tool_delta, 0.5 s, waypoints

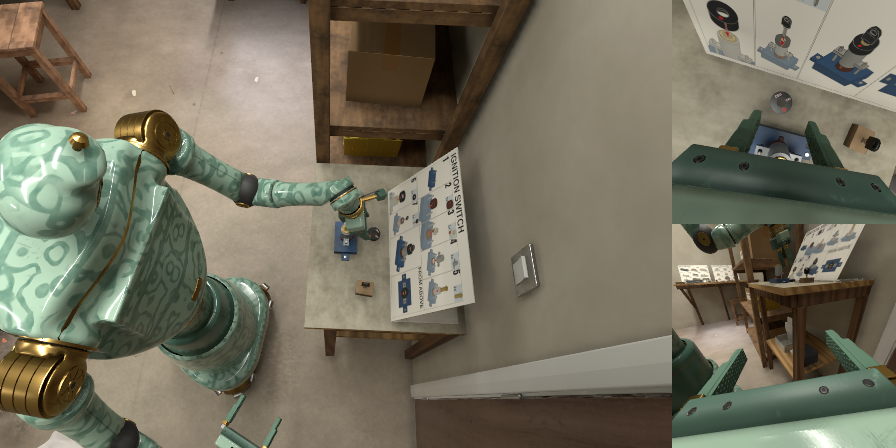R -190 1192 -24, 47 7 88, 87 -18 -46, 110. L 103 1054 469, 36 93 0, 3 -1 -100, 62. Base. Camera 1939, 1 91 41, 100 -2 0

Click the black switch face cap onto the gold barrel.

R500500500 L512497552503476490500 B500500500
